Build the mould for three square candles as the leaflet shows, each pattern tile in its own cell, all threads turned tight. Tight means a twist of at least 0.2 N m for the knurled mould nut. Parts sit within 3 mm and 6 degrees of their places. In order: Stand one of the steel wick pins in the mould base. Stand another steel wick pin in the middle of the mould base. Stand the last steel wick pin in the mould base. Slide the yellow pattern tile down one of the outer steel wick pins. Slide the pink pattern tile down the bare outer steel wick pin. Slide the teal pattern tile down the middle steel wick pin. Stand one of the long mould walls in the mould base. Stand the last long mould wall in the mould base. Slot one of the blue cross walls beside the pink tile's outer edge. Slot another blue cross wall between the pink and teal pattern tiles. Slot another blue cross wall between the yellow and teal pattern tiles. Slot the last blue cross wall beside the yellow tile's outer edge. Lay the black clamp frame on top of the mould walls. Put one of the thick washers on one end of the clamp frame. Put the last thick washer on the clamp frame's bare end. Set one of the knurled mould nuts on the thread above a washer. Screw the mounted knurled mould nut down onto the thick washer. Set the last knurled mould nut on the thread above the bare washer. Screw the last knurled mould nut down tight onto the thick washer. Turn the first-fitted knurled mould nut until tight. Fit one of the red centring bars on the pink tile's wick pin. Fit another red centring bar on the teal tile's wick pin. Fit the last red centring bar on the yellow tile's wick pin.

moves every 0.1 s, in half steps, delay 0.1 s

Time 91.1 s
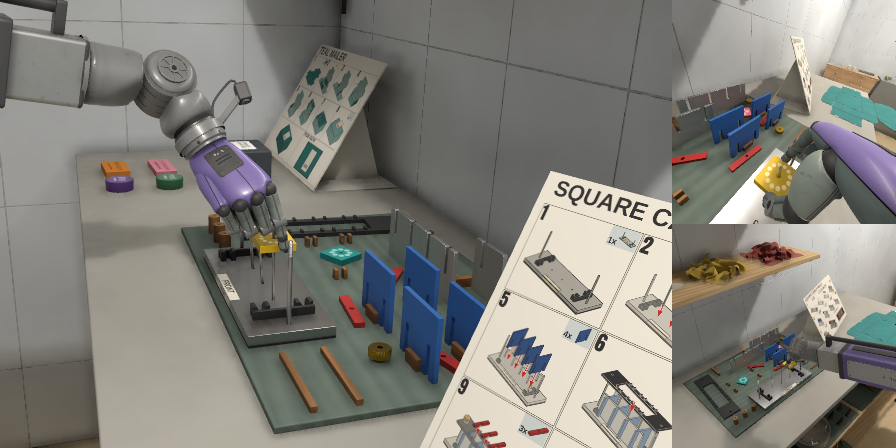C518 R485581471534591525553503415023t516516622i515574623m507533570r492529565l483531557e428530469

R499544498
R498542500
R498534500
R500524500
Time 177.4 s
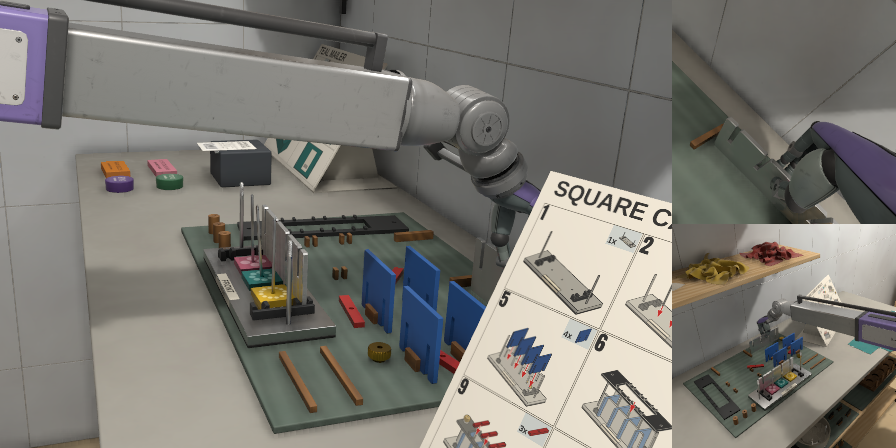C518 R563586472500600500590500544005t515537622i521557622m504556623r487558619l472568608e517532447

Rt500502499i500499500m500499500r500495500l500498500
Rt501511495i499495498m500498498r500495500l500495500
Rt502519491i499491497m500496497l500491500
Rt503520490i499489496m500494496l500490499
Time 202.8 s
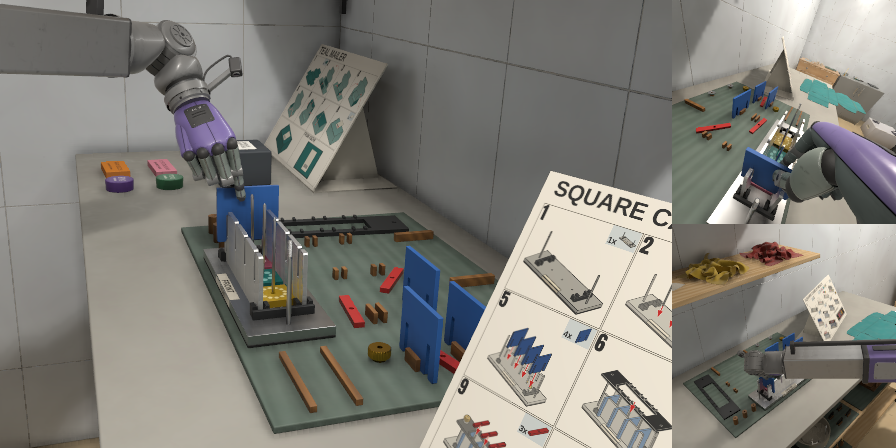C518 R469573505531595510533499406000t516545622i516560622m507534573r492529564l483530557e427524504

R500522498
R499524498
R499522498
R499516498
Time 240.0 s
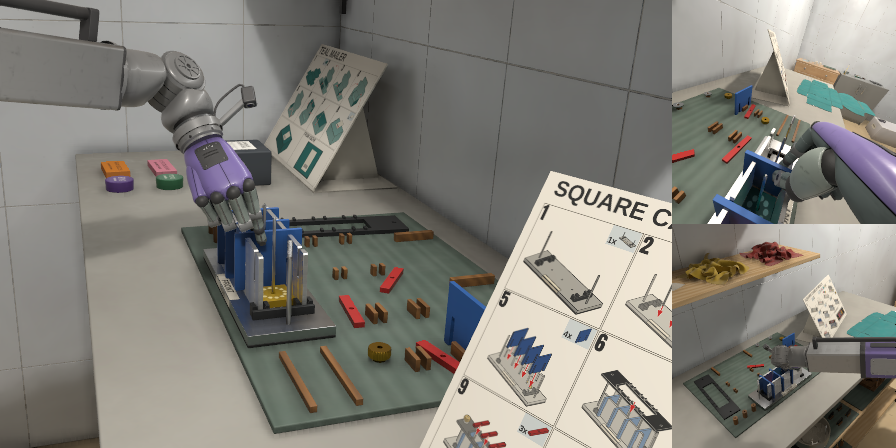C518 R479580479536593510531499405000t516545622i516560622m507534572r492529564l483530557e432531480

R500506498
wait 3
Rt502512495i502491498m500499499
Rt499500500i500499500m500500501r500500499
Rt500499500i500501500m500500499r500500499
Rm500500499r499500500
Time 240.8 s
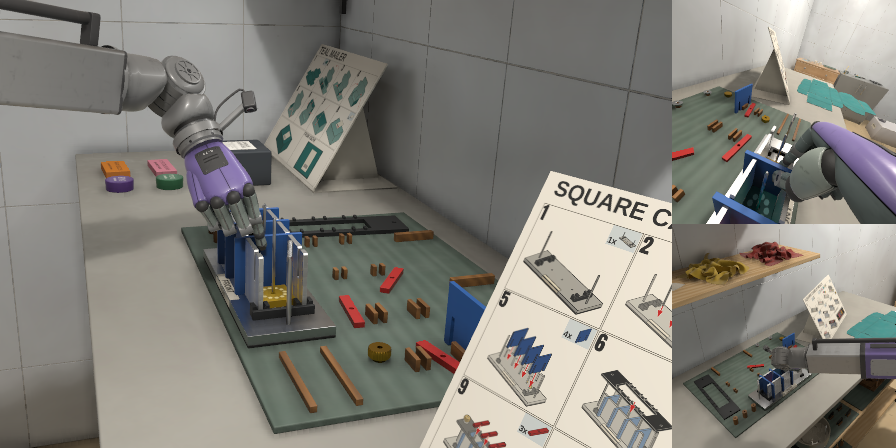C518 R479581479536593510531499405000t516543623i516561622m507534573r493529564l483530557e432532480

Rt500500499i499501500m500500499r499500500
Rt500500499r500501500
Rt500495500i499505501m500500501r500500501l500500501
Rt500488500i499506501m500501503r500500505l500501505
Rt499490500i499505501m500500508r500499506l500499507
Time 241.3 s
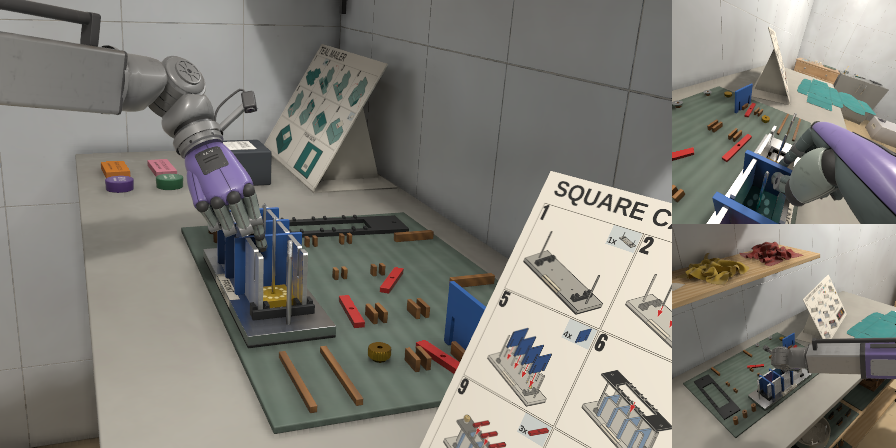C518 R479581479536593510531499405000t516538622i515566623m507534573r492529566l483531558e432532480

Ri500501500m500501507r499502509l500501509
R499494496i500498500m500500508l500500504
R499486496m500501506r499502505l500501503
R499468498i500497500m500501505r500501503l500501502
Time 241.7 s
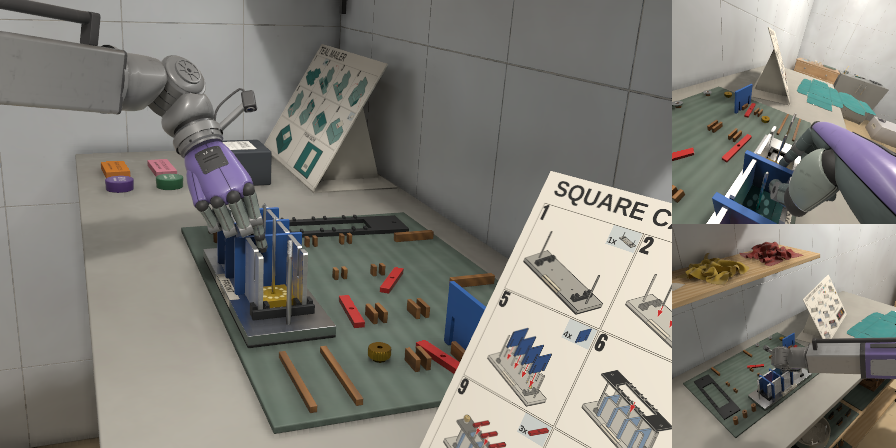C518 R479580478536593510531499405004t515532622i515566623m507535584r491531576l482531566e432531480

R500446498m500502504l500502505
R500440498r500500502
R500444498
R499462498
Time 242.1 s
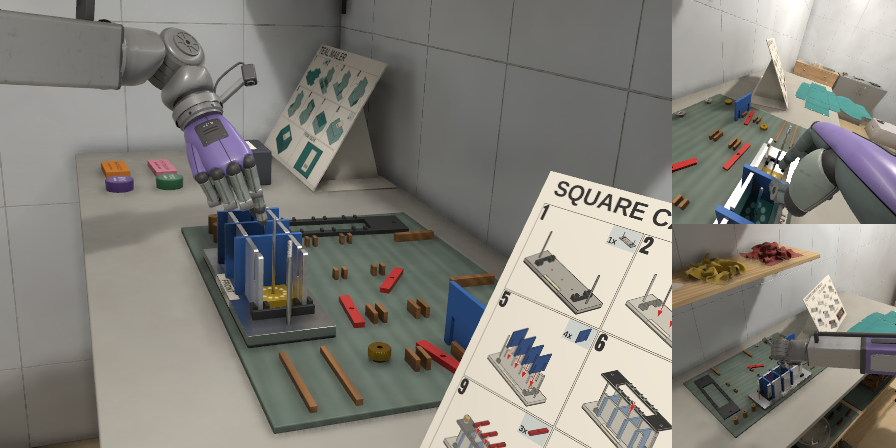C518 R479569479536593511531499405004t515532622i515564622m507537587r491531578l482533570e432522480

Rl500500501
hold
R501498496
hold
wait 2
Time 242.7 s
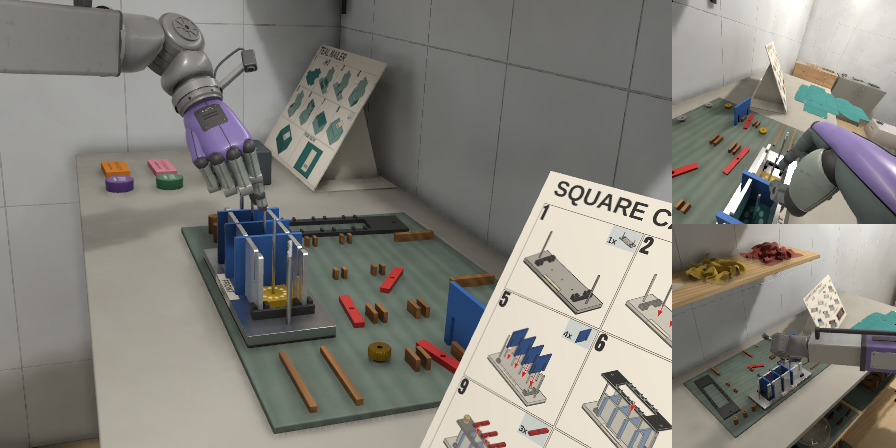C518 R479567478536593510531499405004t515532622i515564622m507537587r491531579l482532570e432520480

R505494495500496500500t500498500i500501500
R513490489500490500500
R528486480500482500500
R538484473500474500500
R547488469500466502500
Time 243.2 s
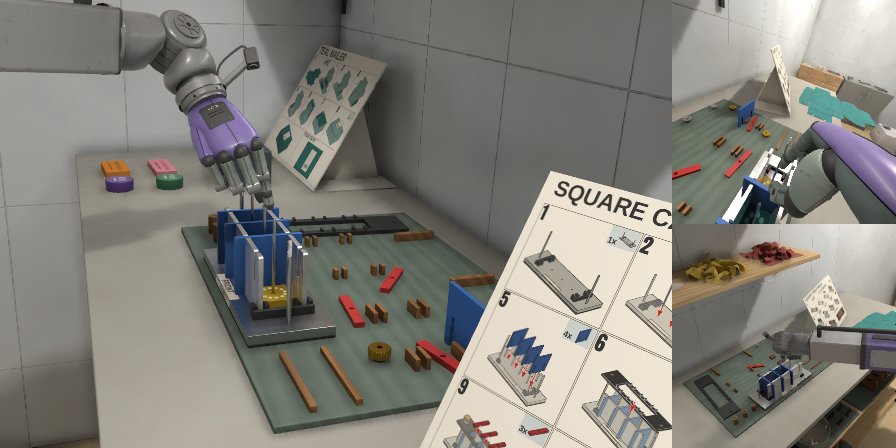C518 R483566476535593513540498408006t515530622i515565623m507537587r491531579l482532570e434519474

R552492466500462502500
R555498464498462500500
R557502465498462500500
R555506464498460500500
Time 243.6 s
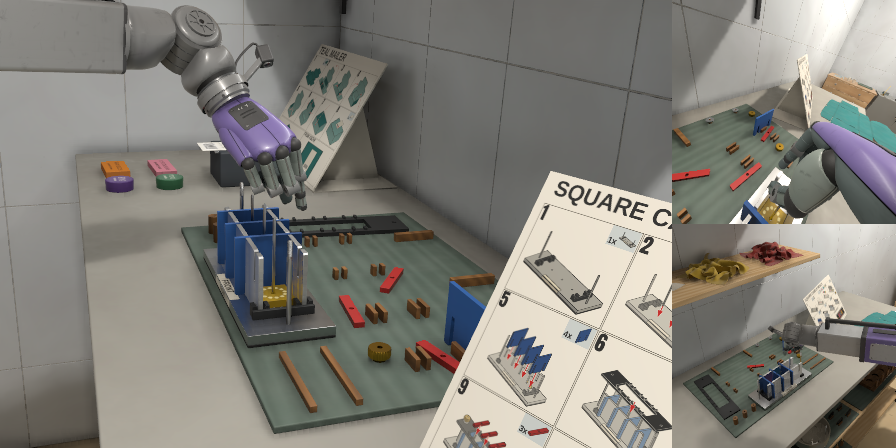C518 R493565470529593520562498421006t515530622i515565623m507537587r491531579l482532570e441518462

R555506464500460500500
R555506463500462500500
R557506465500462500500
R557506465498462500500
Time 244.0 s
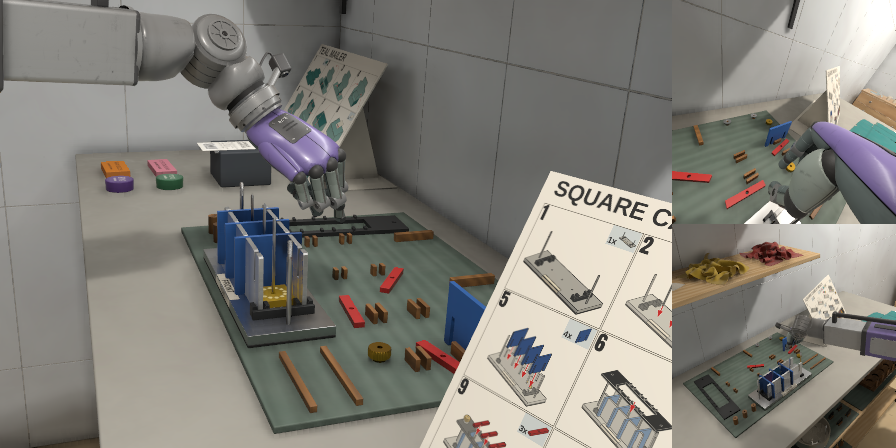C518 R506567463521594527582498443006t515530622i515565623m507537587r491531579l482532570e449519449

R557506465498460500500
R557508465500462500500
R557508465500462502500
R556506467498462501500
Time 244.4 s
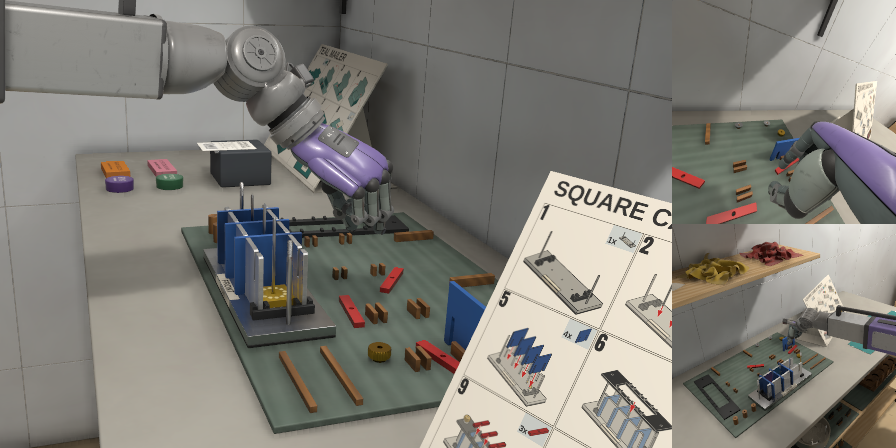C518 R517569457512595530595498467006t515530622i515565623m507537587r491531579l482532570e461520436

R556506467498460500500
R556506467500460500500
R555508464500462502500
R557506465500462502500
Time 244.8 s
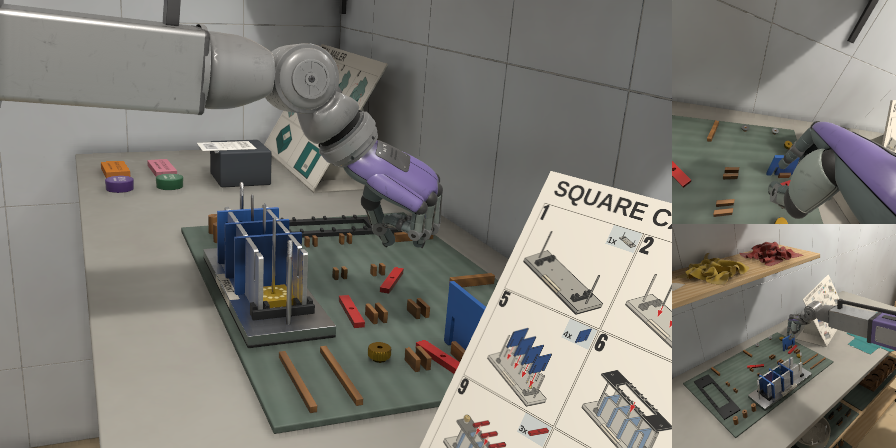C518 R527570451504595531600499491006t515530622i515565623m507537587r491531579l482532570e475522425

R556506467500462500500
R556506469500462500500
R552508468498464501500
R545512470498468501500
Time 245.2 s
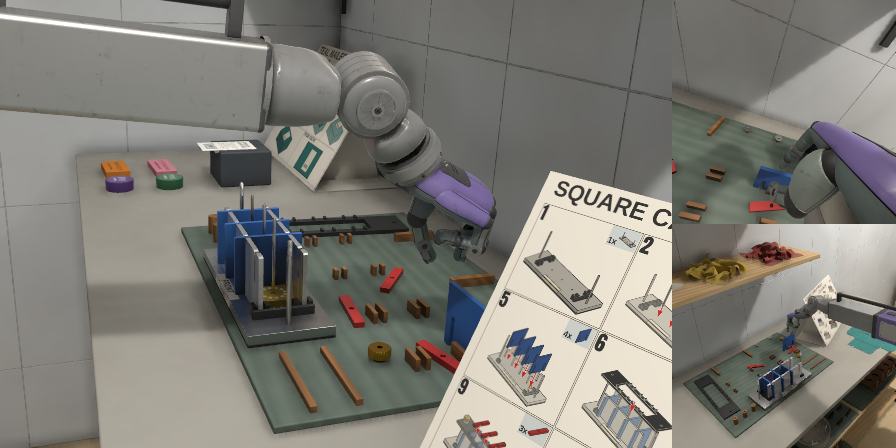C518 R538572445495595530598500518006t515530622i515565623m507537587r491531579l482532570e491523414

R537514478500474500500
R522512487500484500500
R510510492500492500500
hold
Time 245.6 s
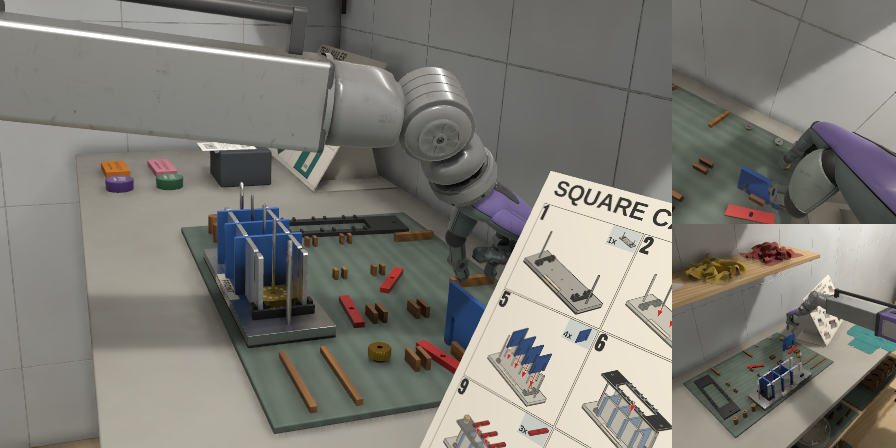C518 R544575441490596528594501533006t515530622i515565623m507537587r491531579l482532570e500525410

hold
hold
hold
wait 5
R496504501
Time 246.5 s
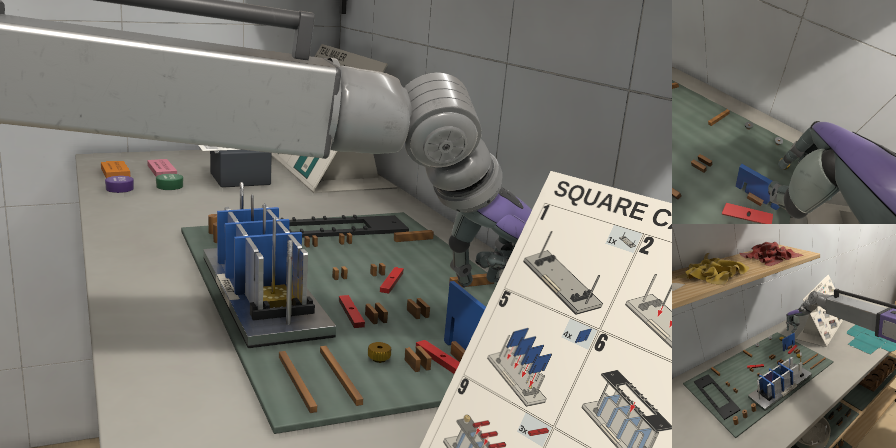C518 R544576441490596528594501534006t515530622i515565623m507537587r491531579l482532570e500526410

R496514501
R496526501
R498534500
R496534499
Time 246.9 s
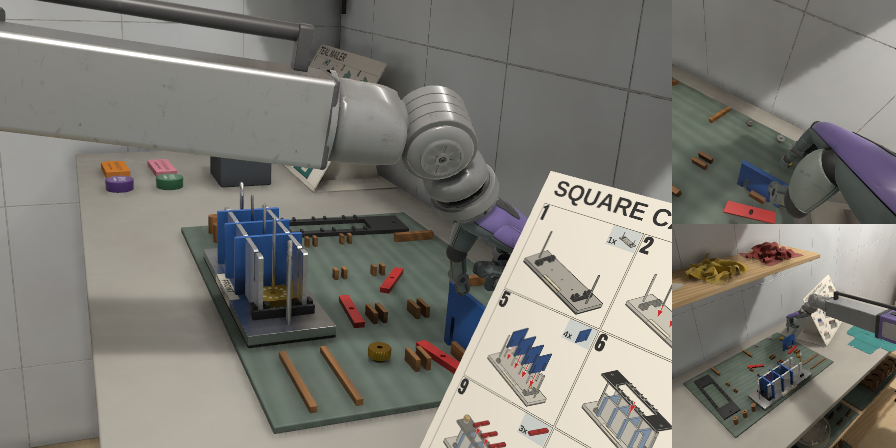C518 R544582441489595528594501534006t515530622i515565623m507537587r491531579l482532570e500530410

R499528498
R499518498500502498500
R499510498
hold
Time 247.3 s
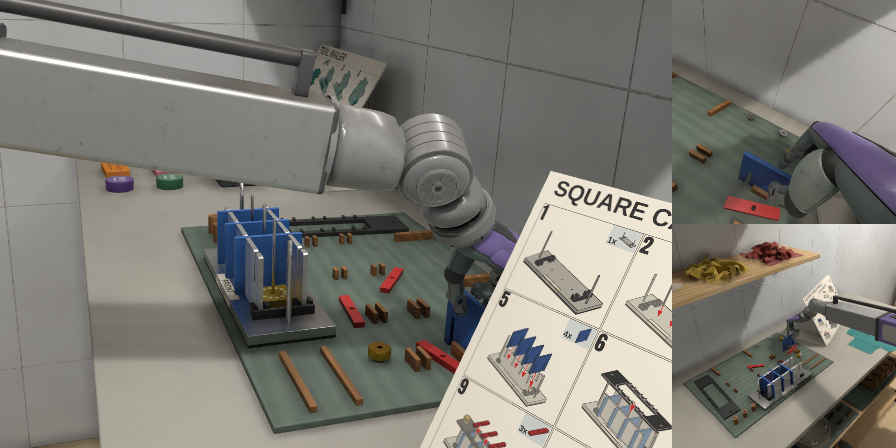C518 R544585441490595528594500533006t515530622i515565623m507537587r491531579l482532570e499534410

R498500500
hold
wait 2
Rt500504500i500497499
Rt500505500i501495499
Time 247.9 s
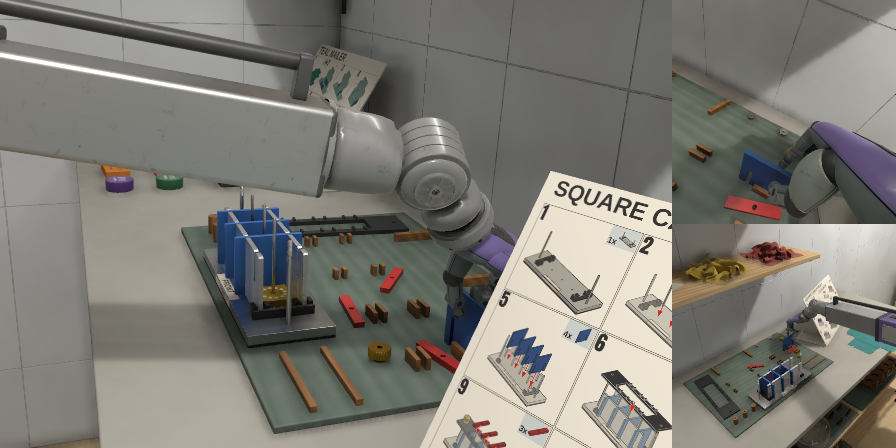C518 R544586441490596528594500533005t515530622i515564622m507537587r491531579l482532570e499534410

Rt500505500i500498500
Rt500505500i500503501
Rt500504500i499503501
Rt500504500i500499500
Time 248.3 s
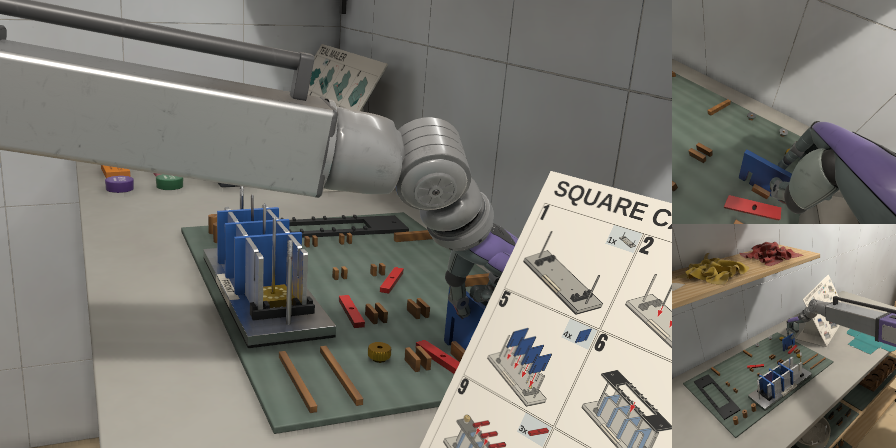C518 R544585441490596528594500533000t515536622i516563622m507537587r491531579l482532570e499534410

Rt500504500i501496499
Rt500504500i501495499
Rt500504500
Rt500505500i499504501
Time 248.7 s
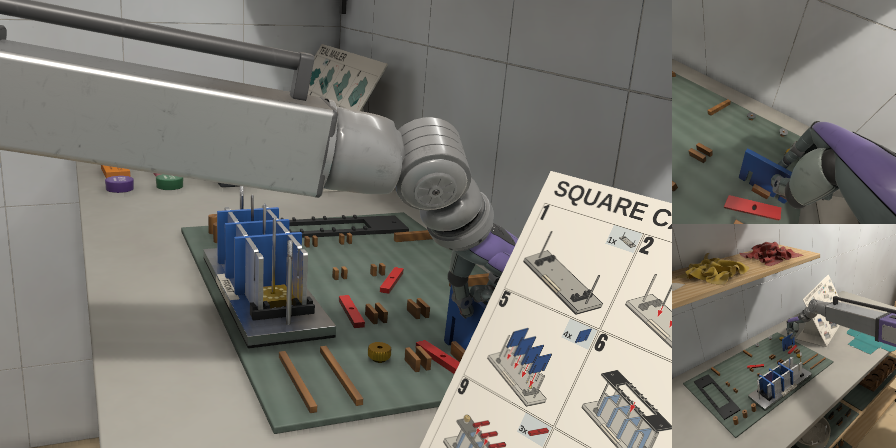C518 R544585441490596528594500533000t515539622i516560622m507537587r491531579l482532570e499534410

hold
Ri499503500
Ri500497500
Ri500498500
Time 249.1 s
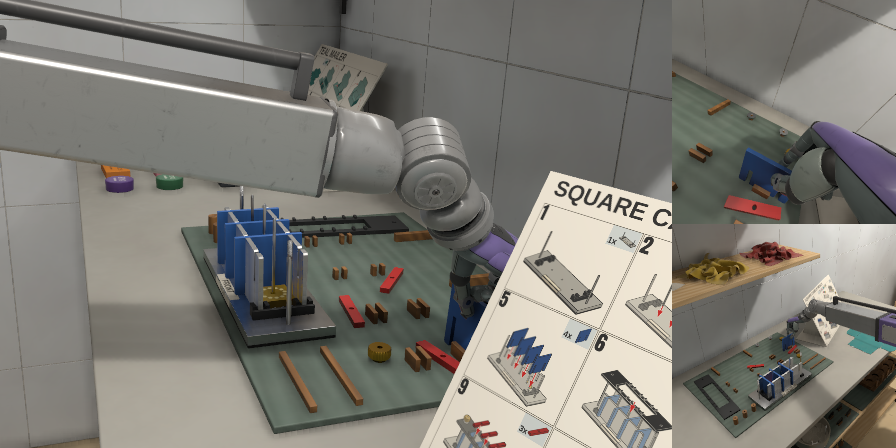C518 R544585441490596528594500533000t516540623i516563622m506538587r491531579l482532570e499534410

Ri500501500
Ri500499500
Ri500496499
Ri501495499
hold
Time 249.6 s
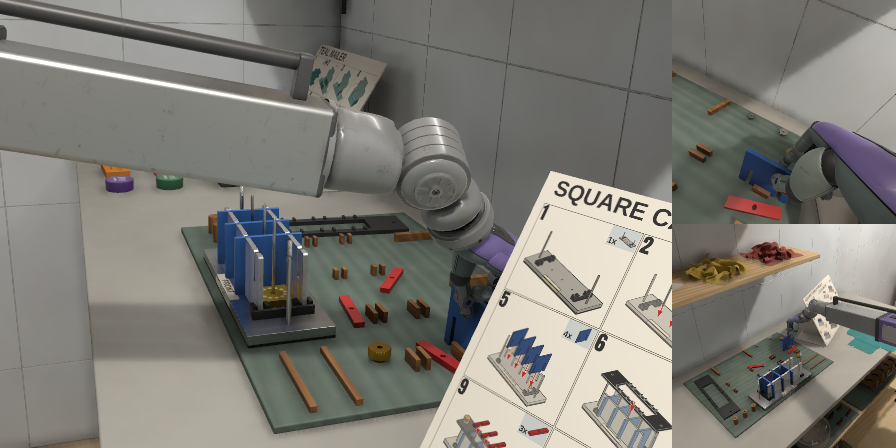C518 R544585441490596528594500533000t516540623i516560622m507538587r491531579l482532570e499534410

Rt500507497i500499500r500500499
Rt501515493i501491498m500498497r500499497l501499498
Rt502522489i503483495m500498496r500499496l501499496
Rt502523489i503480493m500498496r500499496l502499496
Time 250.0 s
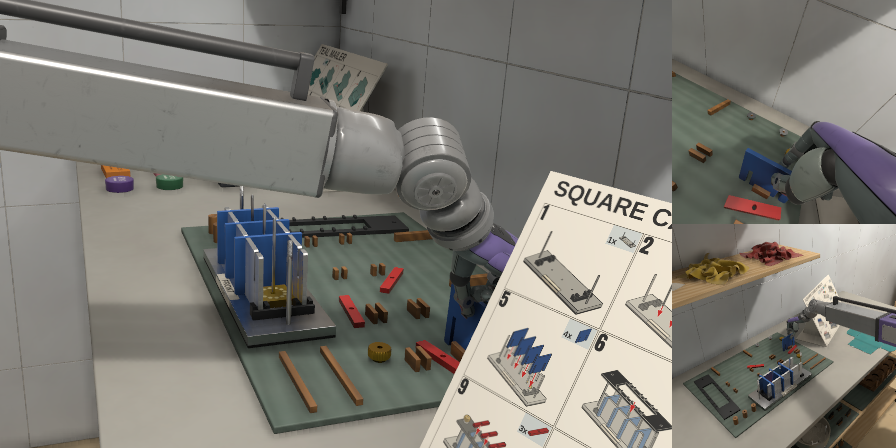C518 R544586441490596528594500533000t516542622i516558622m506538587r491531577l482532569e499534410

Rt502524489i503480493m500498496r500499496l502499496
Rm500498496r500499496l501499496
Ri503481493m500498496r500499496l501499496
Rm500498496r500499496l501499496
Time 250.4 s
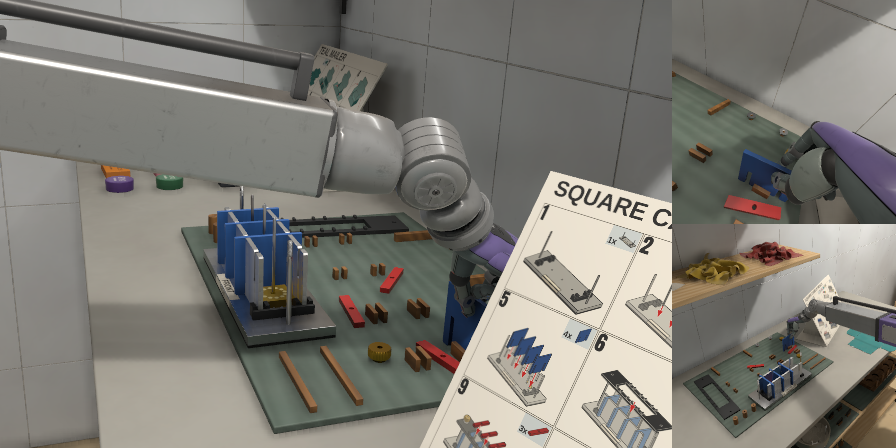C518 R544585441490596528595500533000t518541623i523556621m506536583r492529573l484530563e499534410

Rt500525488m500498496r500499496l501500497
R498494500
R498488500t501525488i495482492m500499496r500499496l500500498
R498474500i495481492m501499496r500499496l500500498
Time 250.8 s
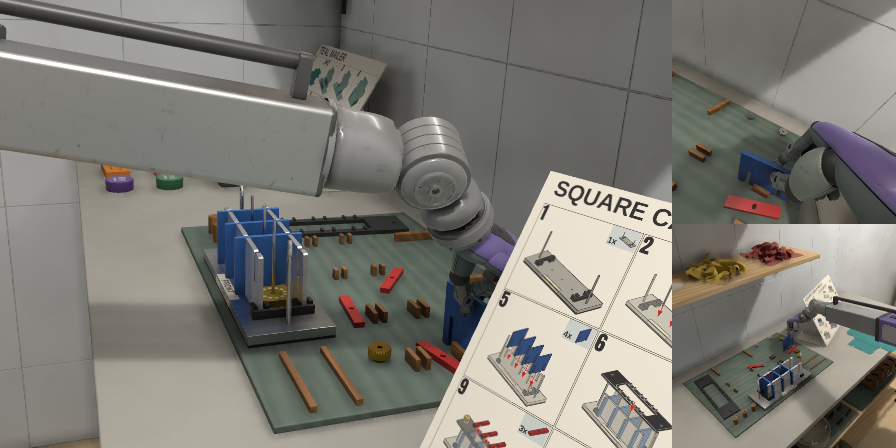C518 R544585441490596528595500533000t518541623i525556622m506535580r492528569l484530559e499534410

R496460501500502500500
R487452503500508500500t503524488i499480492m501499496r500500497l500501499
R476450506500516500500
R464456511500524498500
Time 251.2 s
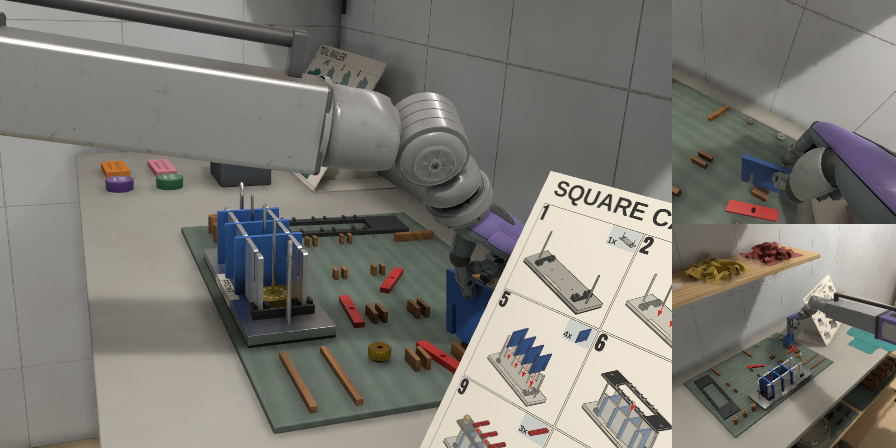C518 R542576442492596528596500527000t516543622i519558622m507535578r492528566l484531557e495526412

R455462515500530498500t505524488m500499496r500501498
R450466518500534500500
R448468518500536500500
R447468520500536500500m500499496r500501497
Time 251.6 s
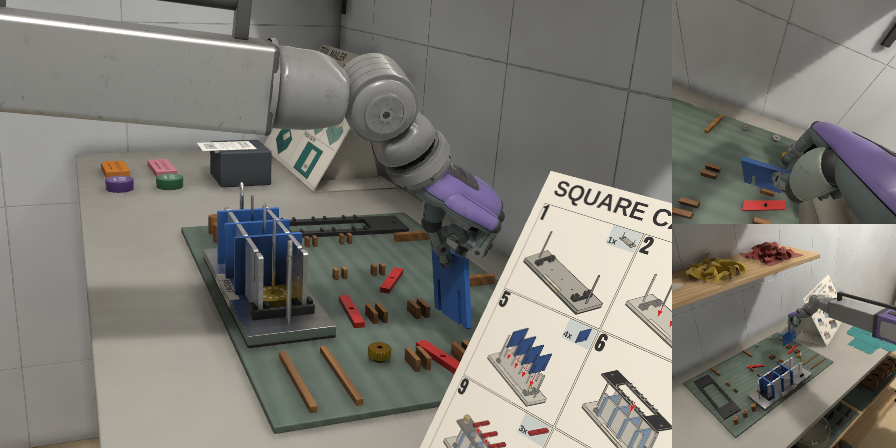C518 R534570445498596530600500508000t516543622i519558622m506534575r492528565l483531557e481521419

R447468520500536500500
R450468518500536500500
R450468518500536500500t506523488m501499497
R448468518500536502500
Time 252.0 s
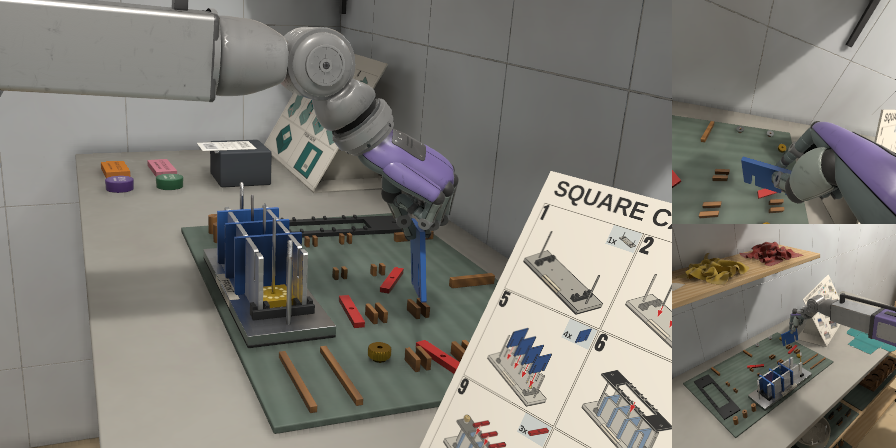C518 R524564449506595529598500482000t516543622i519558622m506534573r492529564l483531556e468515428

R448468518500536502500
R450468518500536500500
R449470520500536500500
R447468520500536500500
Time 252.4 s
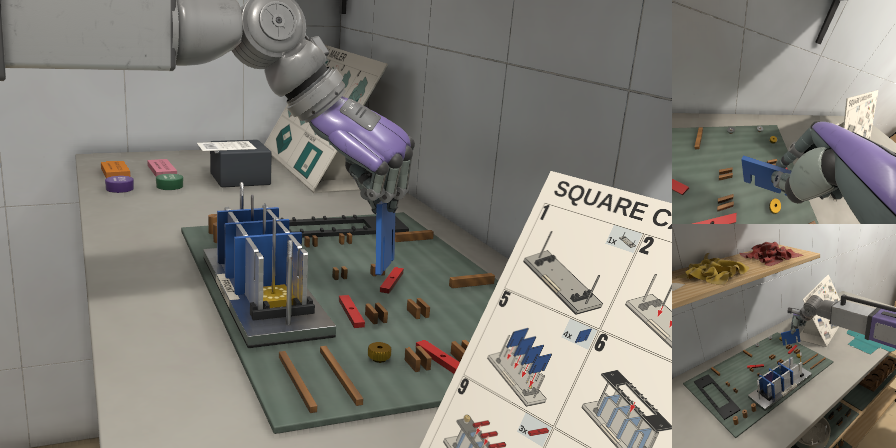C518 R513557453514595527589500455000t517543622i519558622m507533572r492529564l483531556e457510438

R450468518500536502500
R450470518500536502500
R449470520500538502500
R447472520500538500500
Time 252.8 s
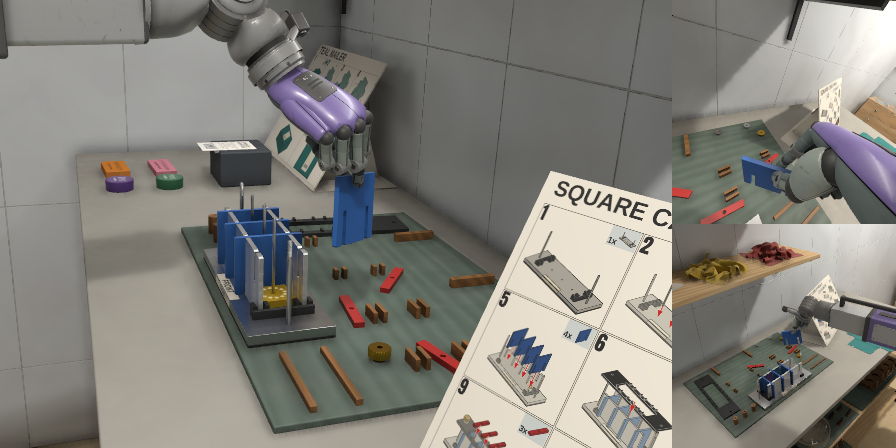C518 R504552456520595523577500436000t517543622i519558622m507533572r492529564l483531556e448505448

R448478518500536502500t506523489m500499498
R450488518500536502500
R451496521500536502500
R449502520500536502500
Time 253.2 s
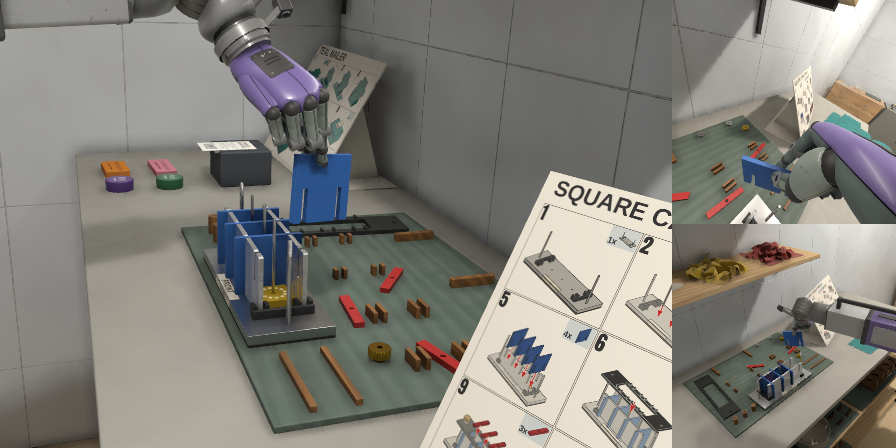C518 R494548460525595518558500419000t517543623i519558622m507533572r492529564l483531556e442503458

R452506519500536502500
R459510516500530502500
R468514512499524504500
R480514505499514504500t507523488
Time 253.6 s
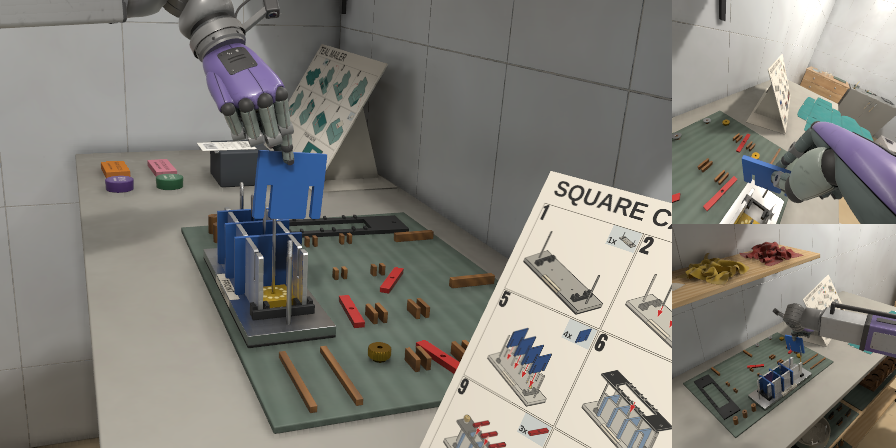C518 R485550464529595511536500407000t517543623i519558622m507533572r492529564l483531556e438504466

R489512501500508502500
hold
hold
hold
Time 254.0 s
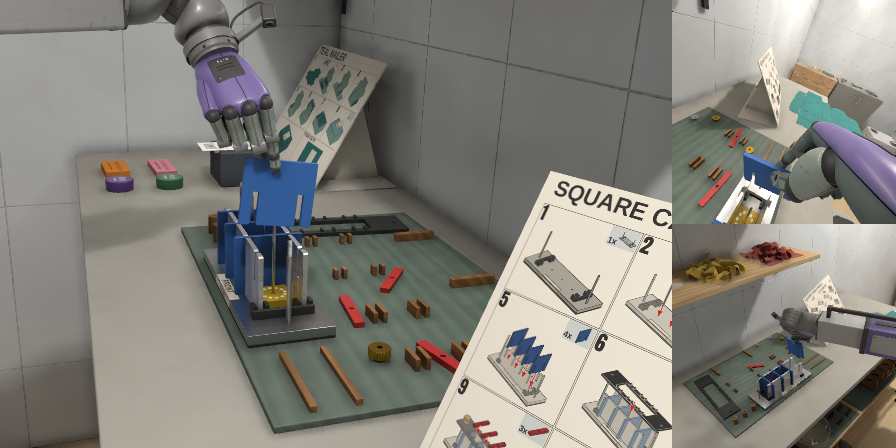C518 R483552464528595509533500406000t518543623i519558622m507533572r492529564l483531556e438506468

hold
hold
hold
hold
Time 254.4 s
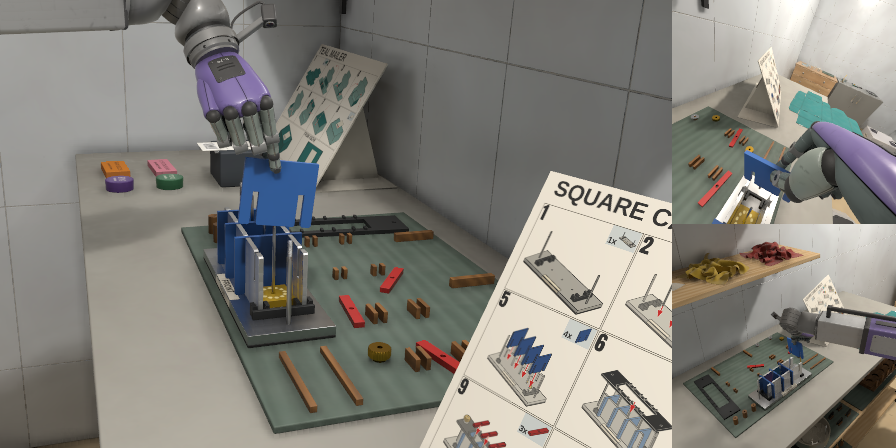C518 R483552464528595509533500406000t519543623i519558622m507533571r492529564l483531556e438506467

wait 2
R499502498503498497500
R499504498506496493500
R497506497511496490500
R497508497513494489500
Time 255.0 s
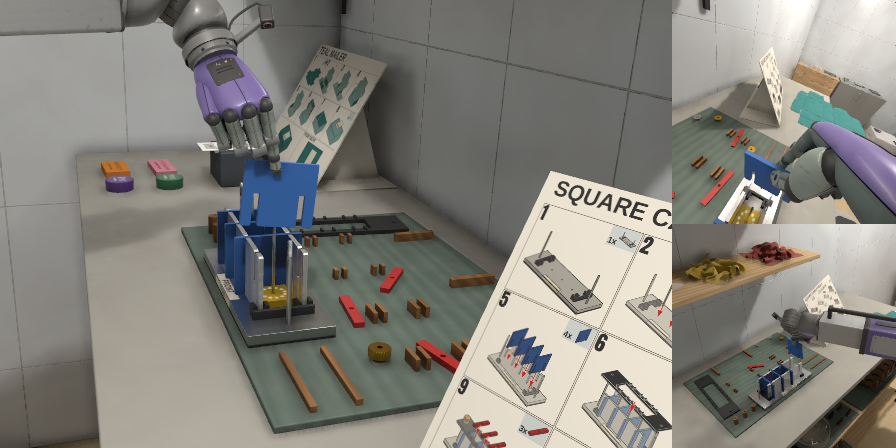C518 R483553465531594512535501406000t519543623i519558622m507533571r492529564l483531556e436507465

R497516495511496488500
R497524497508496492500
R499528498
R499528498
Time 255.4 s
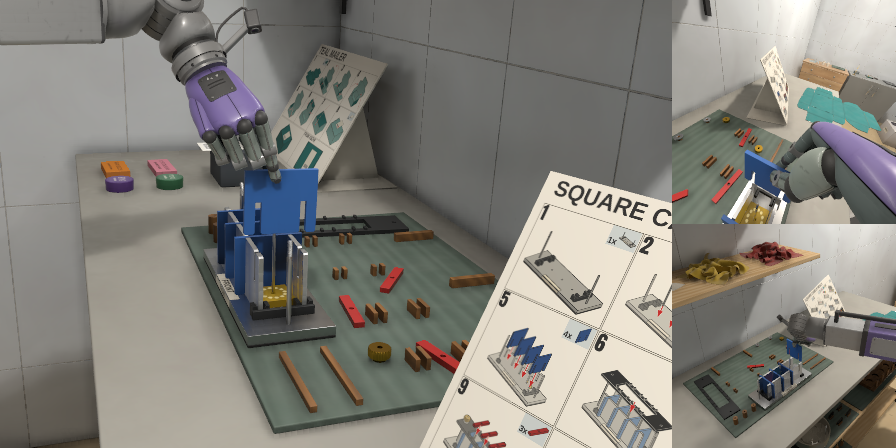C518 R483557465536591520538505407000t519543623i519558622m507533571r492529564l483531556e433511462

R500522498
R499516498t504523489
R499510498
R499506498
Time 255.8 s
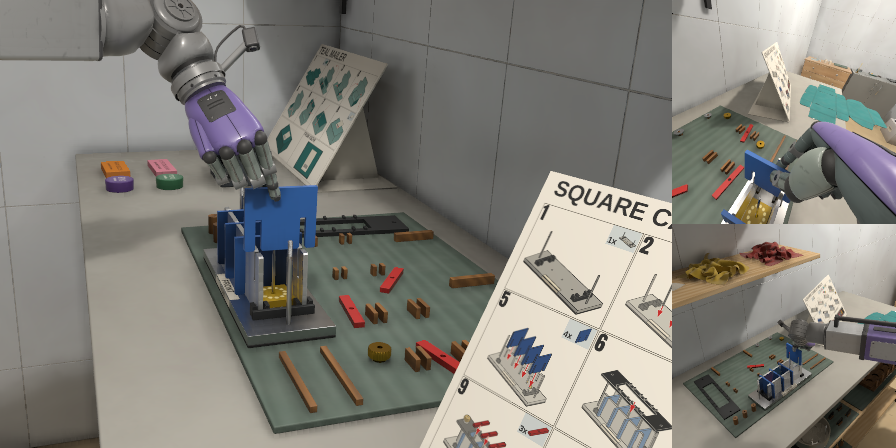C518 R483562465536591520538505408000t519543623i519558622m507533571r492529564l483531556e433515462

hold
hold
hold
R501504496
R501514496
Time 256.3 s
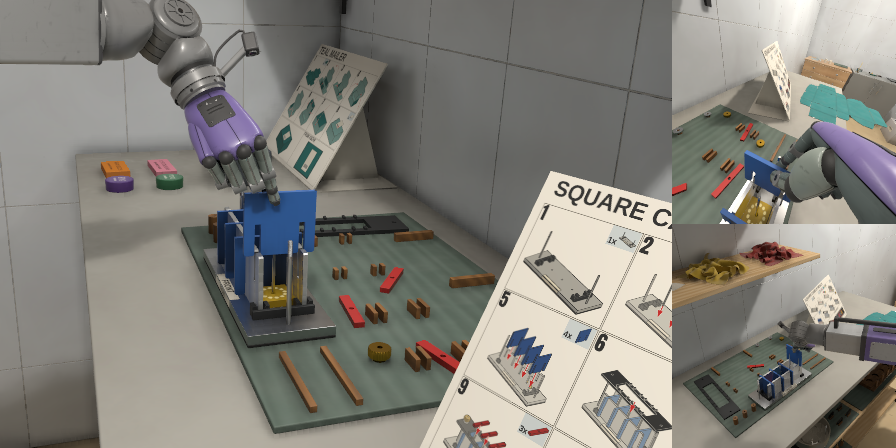C518 R483562465536591520538505408000t518543623i519558622m507533571r492529564l483531556e433515462

R499524498
R499530498
R499530498
R500526498
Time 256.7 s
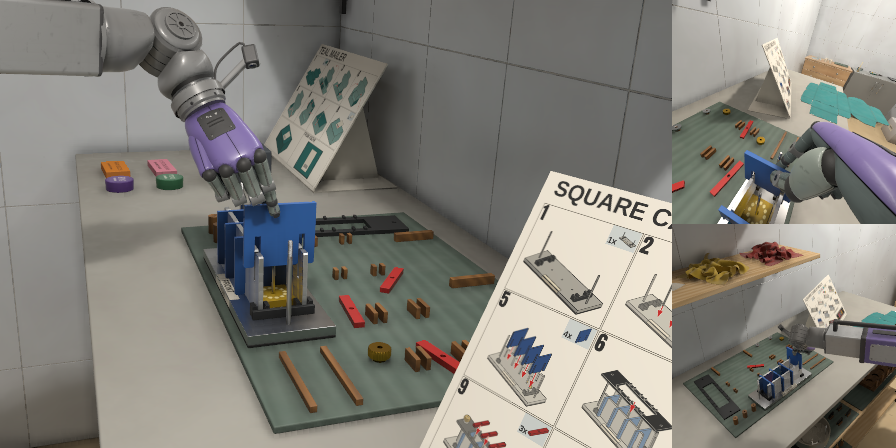C518 R483568465536591520538505408000t518543623i519558622m507533571r492529564l483531556e433520462

R499520498
R499512498
R499506498
R500504498
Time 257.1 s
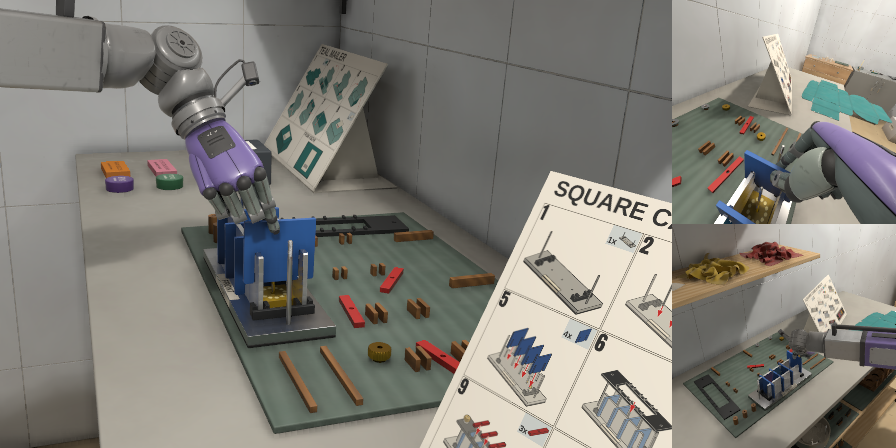C518 R483572465536591520538505408000t518543623i519558622m507533571r492529564l483531556e433523462

R500502498
hold
hold
R499506498
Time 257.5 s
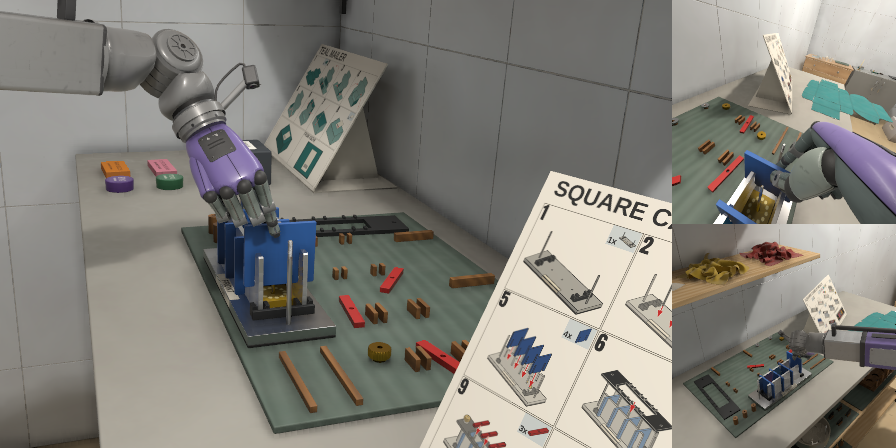C518 R483572465536591520538505408000t518543623i519558622m507533571r492529564l483531556e433523462

R499514498
R499522498
R500526498
R500522498
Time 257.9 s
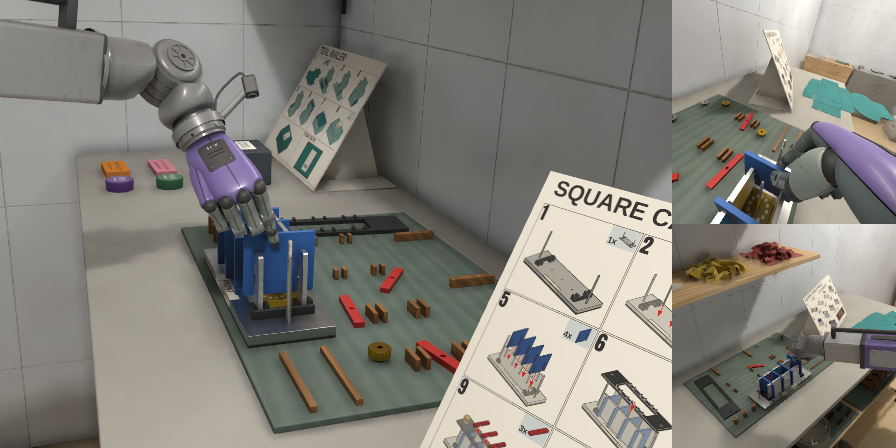C518 R483577465536591520538505408000t518543623i519558622m507533571r492529564l483531556e433527462

R499516498
R499512498
R499512498
R500514498
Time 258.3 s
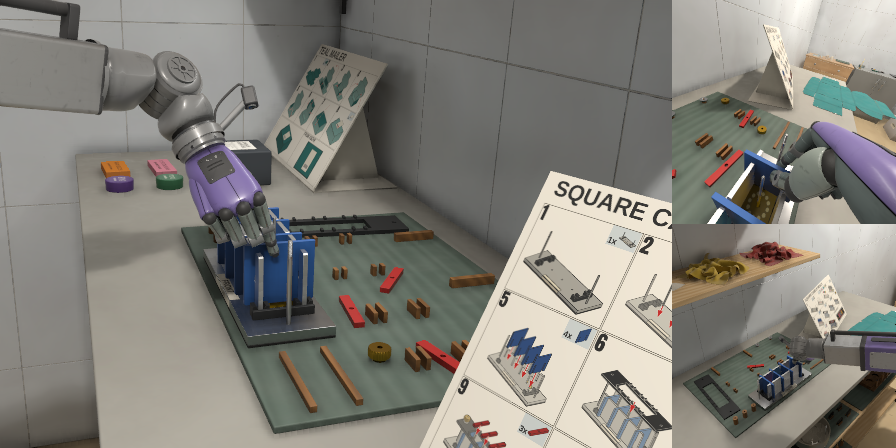C518 R483579465537591520538505408000t520543623i519558622m507533571r492529564l483531556e433529462

R500514498
R502512499t502522490i501479492
hold
hold
hold
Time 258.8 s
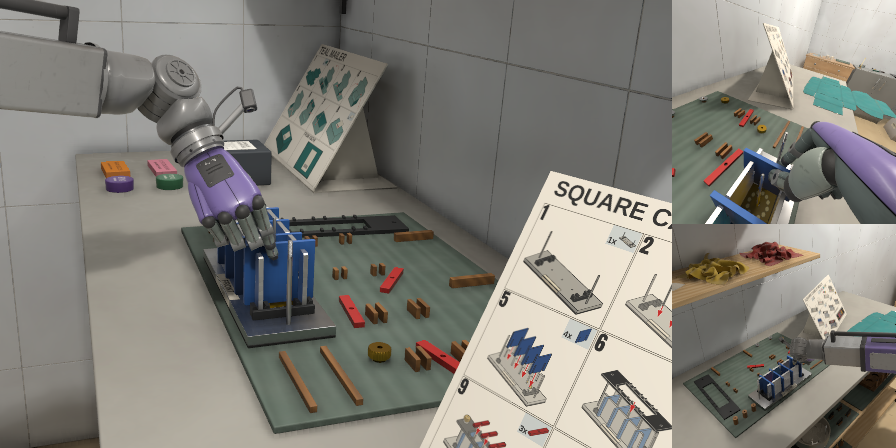C518 R483580464537591520538505408000t521542623i519557621m507533571r492529564l483531556e433530462

R502504500
R502500500t500522489
R502496500
R502492499
R500488498
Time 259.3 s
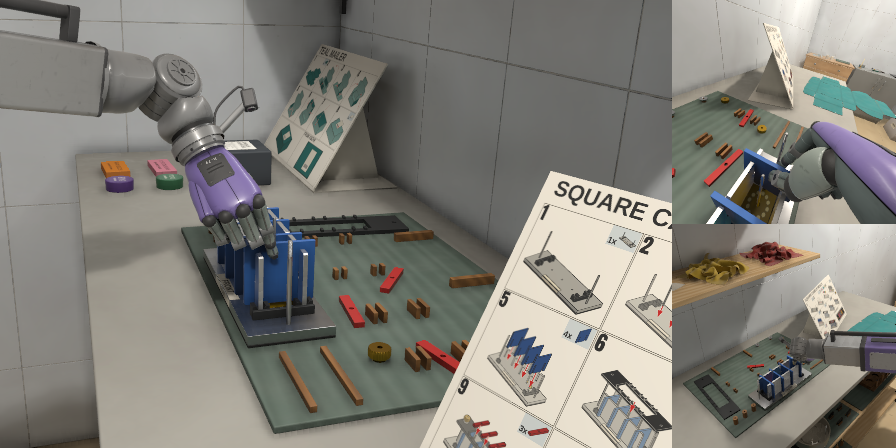C518 R483579465536591520538505408000t520542623i519557621m507533571r492529564l483531556e433529462

R500486498
hold
hold
hold
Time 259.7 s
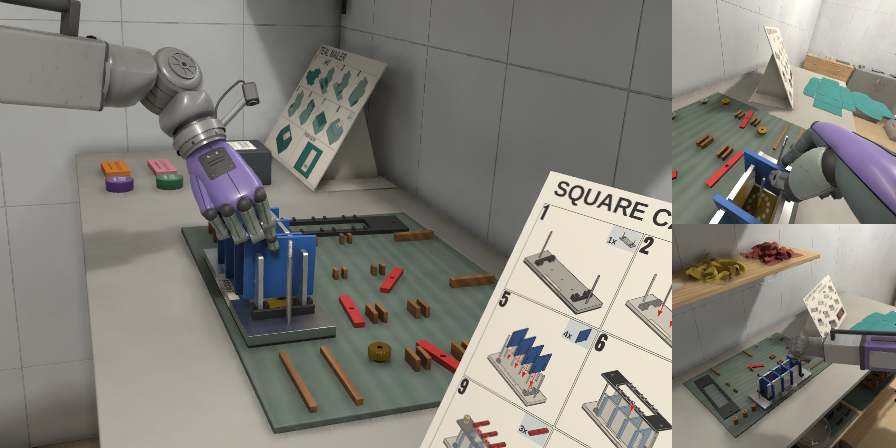C518 R483577465536591520538505408000t520542623i519557621m507533571r492529564l483531556e433528462

hold
R499498498
Rt500523489
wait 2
R497500497503498497500
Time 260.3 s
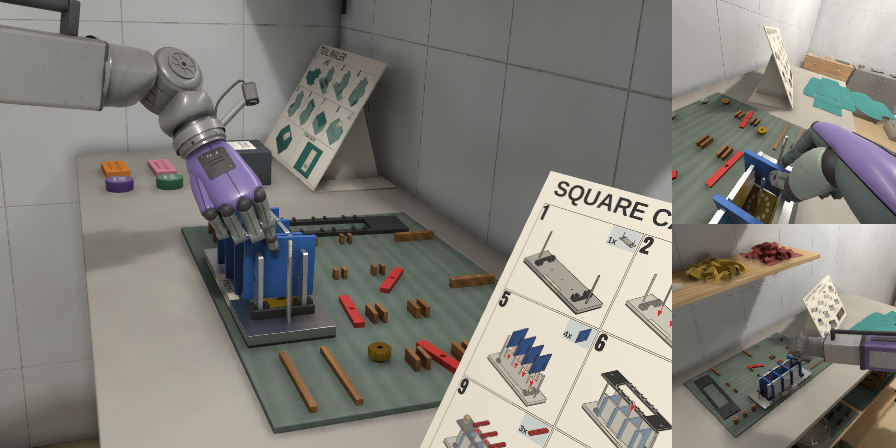C518 R483577465536591520538505408000t520542623i519557621m507533571r492529564l483531556e433528462

R495500497503496495500
R497504497
R499508498500498498500
R500510498
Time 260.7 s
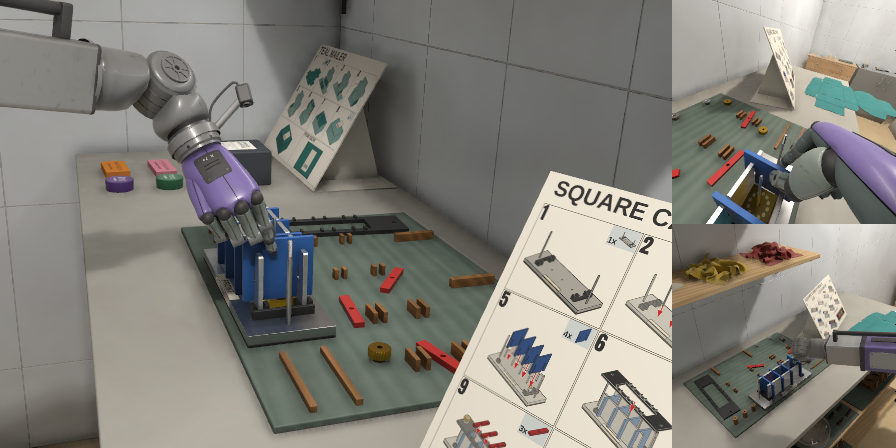C518 R483579465538590522540506408000t520542623i519557621m507533571r492529564l483531556e431529461

R499508498
R499508498t499522489
R500510498
R500510498
